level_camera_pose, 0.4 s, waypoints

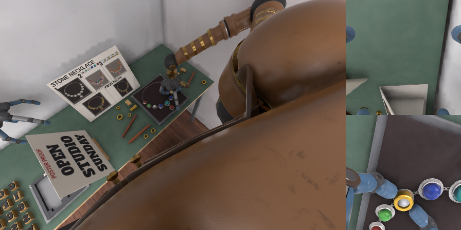R -6 784 515, 0 100 -1, -96 0 -29, 33, tips 0 -26 163, 144 0 159, 0 26 163, -144 0 159. L -759 642 239, 15 98 14, -99 13 10, 190, tips 0 105 179, 105 0 179, 0 -105 179, -105 0 179. Base. Camera 810, 0 92 40, 100 0 0
R498696379500600499404500471033t500500500i500500500m500500500r500500500 L310661310515598514401513510190t500500500i500500500m500500500r500500500 B500500500

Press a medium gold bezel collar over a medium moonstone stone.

R498694379i501500499r498500498 Li500500501m500500501r500500501
